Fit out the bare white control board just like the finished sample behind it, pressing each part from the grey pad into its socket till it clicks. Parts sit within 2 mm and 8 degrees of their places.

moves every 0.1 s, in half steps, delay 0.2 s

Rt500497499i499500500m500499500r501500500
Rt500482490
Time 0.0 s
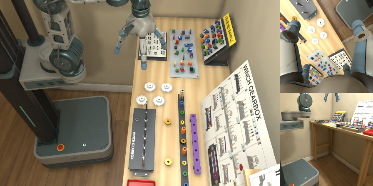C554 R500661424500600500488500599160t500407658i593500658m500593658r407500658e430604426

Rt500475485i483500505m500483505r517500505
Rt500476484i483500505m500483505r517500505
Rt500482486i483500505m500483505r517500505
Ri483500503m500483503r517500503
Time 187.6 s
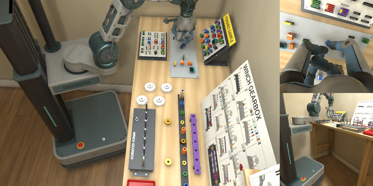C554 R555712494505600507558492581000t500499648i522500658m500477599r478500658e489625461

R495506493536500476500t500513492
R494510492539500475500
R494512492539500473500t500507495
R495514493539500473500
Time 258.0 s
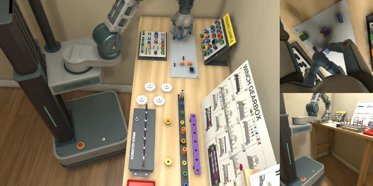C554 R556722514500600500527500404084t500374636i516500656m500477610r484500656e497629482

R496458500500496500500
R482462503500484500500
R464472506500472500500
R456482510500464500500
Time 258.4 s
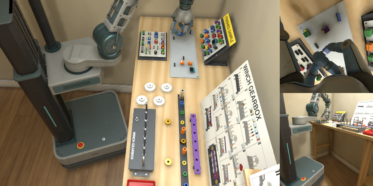C554 R555714514500600500530500405084t500374636i516500656m500477610r484500656e494627480

R456490508500462500500
R456498508498464501500
R454500508499464503500e479492485
R454500510501462502500
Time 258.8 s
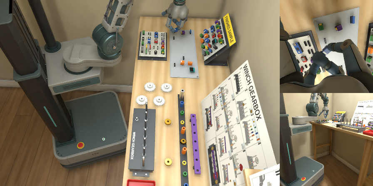C554 R546711516501600500554500416084t500374636i516500656m500477610r484500656e487623478

R455500506500462500500
R454500508500464500500
R454500510501464502500
R456500508501462502500
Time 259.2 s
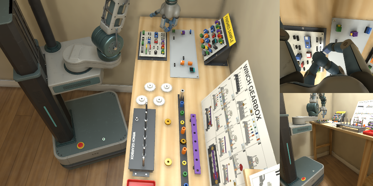C554 R536711517501600500576499435084t500374636i516500656m500477610r484500656e481621475

R454500508498462501500
R454500508498464501500
R456500508501464502500
R456498508501464502500
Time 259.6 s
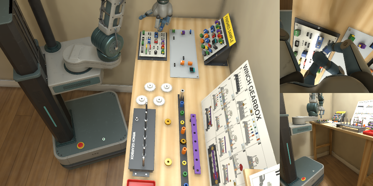C554 R526711519501600500591499458084t500374636i516500656m500477610r484500656e476619473

R456500508500464500500
R460504508500468500500
R470508506498476501500
R484514502499486503500
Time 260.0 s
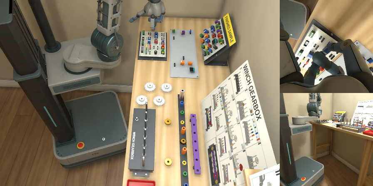C554 R516711521501600500599499484084t500374636i516500656m500477610r484500656e472618470

R494522502501496502500
R500522500
R500518500
R500510500
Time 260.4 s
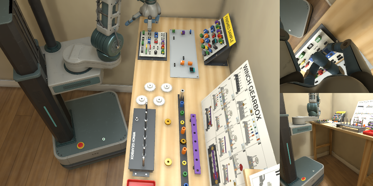C554 R513715522500600500600500493084t500374636i516500656m500477610r484500656e472618471

hold
hold
R499502498
hold
hold
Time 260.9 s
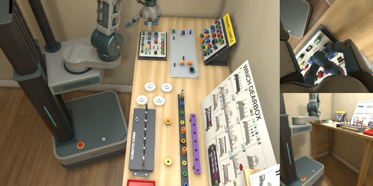C554 R513716522500600500600500493084t500374636i516500656m500477610r484500656e473618472

hold
R500504500
R500508500
R500510500
R500512500
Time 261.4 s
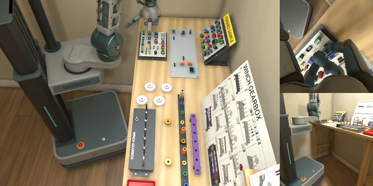C554 R513717522500600500600500493084t500374636i516500656m500477610r484500656e473618472

R499516498
R499518498
R500518500
R500518500
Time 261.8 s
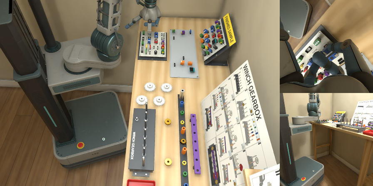C554 R513719521500600501600500493084t500374636i516500655m500477610r484500656e473619472

R500514500
hold
R500504500
R500498500
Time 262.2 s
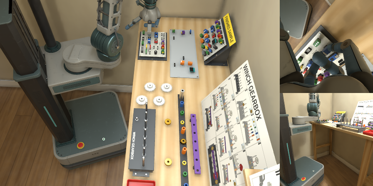C554 R513720522500600501600500493084t500374636i515500655m500477610r483500656e474619473

R500498500
hold
hold
Ri507500499r493500499
hold
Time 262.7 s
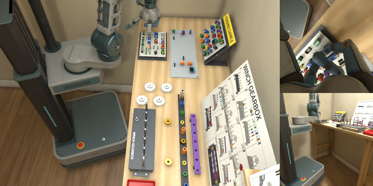C554 R513719522500600500600500493084t500374636i516500656m500477610r483500656e473619473

hold
Ri506500501r494500501
Ri502500502r499500502
Ri500500502r501500502
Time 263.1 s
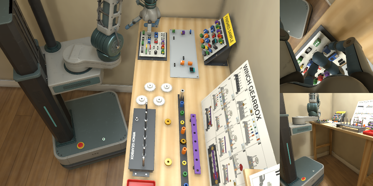C554 R513719522500600500600500493084t500374636i523500655m500477610r477500655e473619473

Ri498500502
Rr502500501
hold
hold
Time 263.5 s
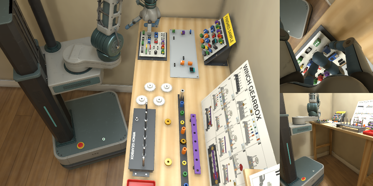C554 R513719522500600500600500493084t500374636i522500657m500477610r477500657e473619473

hold
R500488500
R499476498
R500470500
R504470500
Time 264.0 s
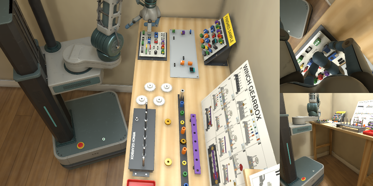C554 R513717521500600500600500493084t500374636i522500657m500477610r478500657e472618472

R523478503
R545490503
R575498508
R597500509
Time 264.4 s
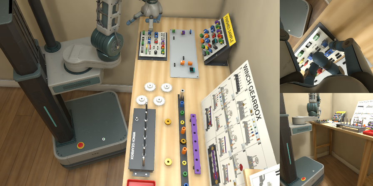C554 R518712522500600500600500493084t500374636i522500657m500477610r478500657e474619472

R613502511
R625502513
R629500513
R626500512
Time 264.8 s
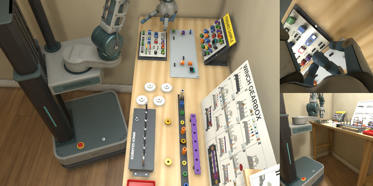C554 R541712524499600500600501493084t500374636i522500657m500477610r478500657e488625482

R615502511
R600502510
R573504509500502496500
R545506505
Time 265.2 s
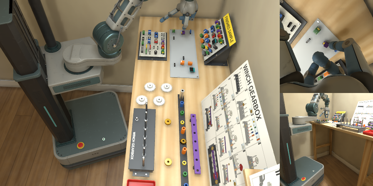C554 R566712527498600500600502493084t500374636i522500657m500477610r478500657e505638491

R523504503
hold
hold
hold
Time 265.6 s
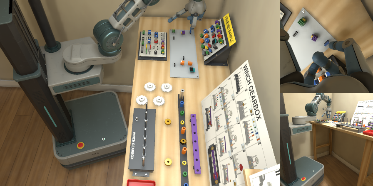C554 R572713527500600500600500492084t500374636i522500657m500477610r478500657e509642493

R500510500e504508494
R499522503500498500500e505510496
R500530500
R498532501
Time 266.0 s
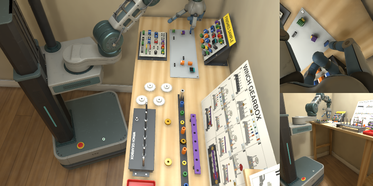C554 R572715527500600500600500493084t500374636i522500657m500477610r478500657e509643492

R500526500
R500518500
hold
hold
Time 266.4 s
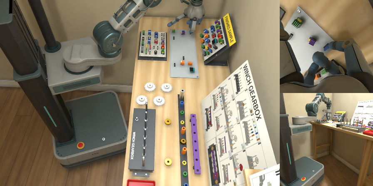C554 R572721527500600500600500493084t500374636i522500657m500477610r478500657e510644493

R500500500
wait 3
R500502500
hold
hold
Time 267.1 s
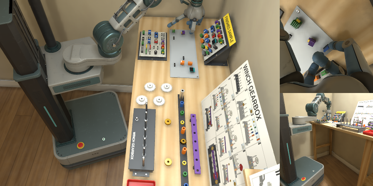C554 R572721528500600500600500493084t500374636i522500657m500477610r478500657e510644493

hold
Ri489500497r511500497
Ri485500493r515500493
Ri485500493r515500493
Ri486500492r514500492
Ri486500491r514500491
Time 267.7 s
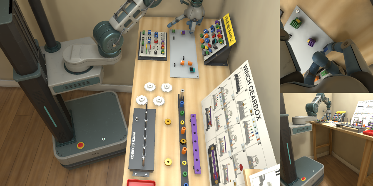C554 R572721528500600500600500493084t500374636i513500654m500477610r487500654e510644493

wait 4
R500498500
R500496500
R500490500
R500486500
R500482500
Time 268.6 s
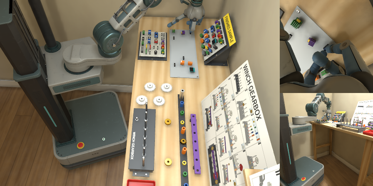C554 R572720528500600500600500493084t500374636i511500653m500477610r489500653e510644493

R500476500
R497466499
R493462494
R480468484
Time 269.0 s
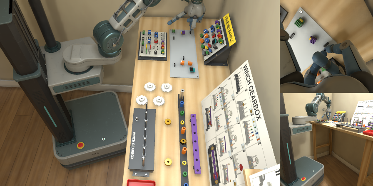C554 R572715528500600500600500493084t500374636i511500653m500477610r489500653e509643492

R467478473
R449486461
R434494452
R424498443
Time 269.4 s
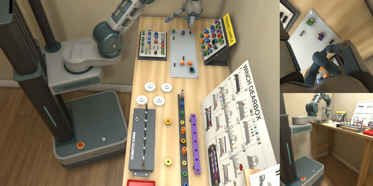C554 R565710522501600500600499493084t500374636i511500653m500477610r489500653e503635486

R418498439
R416498438
R416498438
R416500438
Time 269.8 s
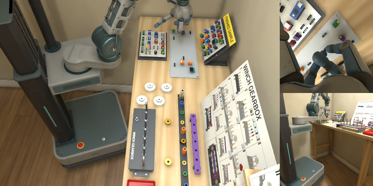C554 R548710509501600500600499493084t500374636i511500653m500477610r489500653e488624473

R416500438
R416500438e434482434
R418500439e434488434
R424498443e437492442
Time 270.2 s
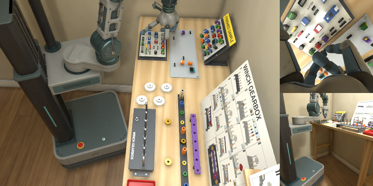C554 R529710496501600500600499493084t500374636i511500653m500477610r489500653e472618459

R432500452
R448502463
R465506473
R481514486
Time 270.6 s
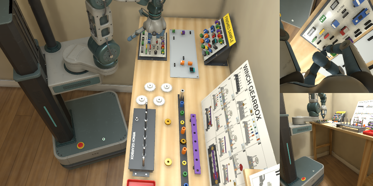C554 R515710485501600501600499493084t500374636i511500653m500477610r489500653e459617448

R494522496
R500522500
R500518500
R500510500
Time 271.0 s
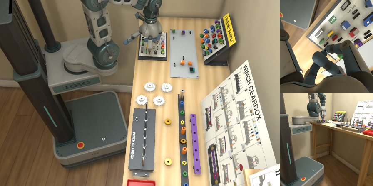C554 R512714483500600500600500493084t500374636i511500653m500477610r489500653e459617447

hold
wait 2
R502500499
R504502498
hold
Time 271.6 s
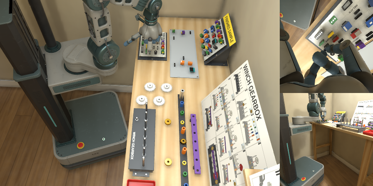C554 R512715483500600500600500493084t500374636i511500653m500477610r489500653e459617448

hold
hold
R498500501
hold
hold
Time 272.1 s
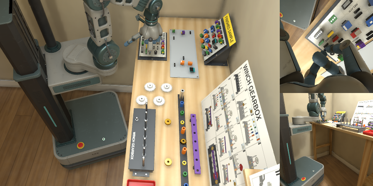C554 R513716483500600500600500493084t500374636i511500653m500477610r489500653e459617448

hold
R500504500
R500508500
R500510500
R499514498
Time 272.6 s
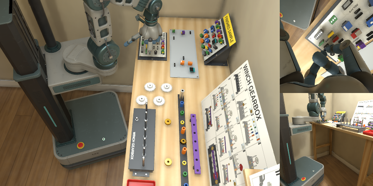C554 R513716483500600500600500493084t500374636i511500653m500477610r489500653e460617448

R499518498
R499520498
R498518501
R498514501
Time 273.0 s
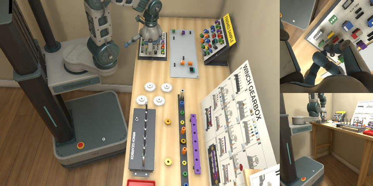C554 R513718483501600500600499493084t500374636i511500652m500477610r489500652e461617448

hold
hold
R499508498
R499502498
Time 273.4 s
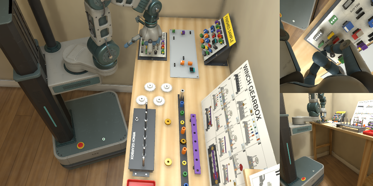C554 R513718483501600500600499493084t500374636i511500652m500477610r489500652e461617449

R499500498
hold
hold
Ri507500500r493500500
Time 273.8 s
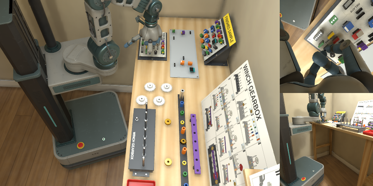C554 R513718483500600500600500493084t500374636i511500653m500477610r489500652e460617448

hold
Ri507500500r493500500
Ri509500501r491500501
Ri505500503r495500503
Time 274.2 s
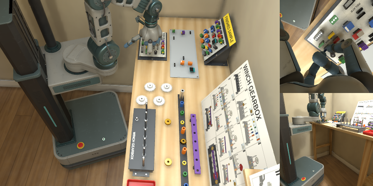C554 R513718483500600500600500493084t500374636i516500652m500477610r484500652e460617448

Ri501500503r499500503
Ri497500502r503500502
Ri498500502r502500502
Ri500500502r500500502
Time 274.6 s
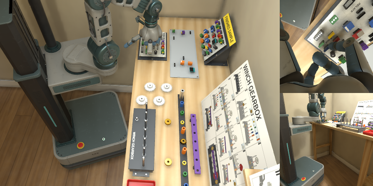C554 R513718483500600500600500493084t500374636i520500655m500477610r480500655e460617448

hold
hold
R500492500
R500482500
R502474499
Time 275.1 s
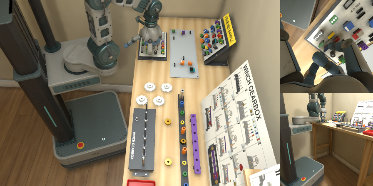C554 R513718483500600500600500493084t500374636i520500657m500477610r480500657e460617448

R507472497500502500500
R526480489
R548492480500504500500
R572498470498506501500
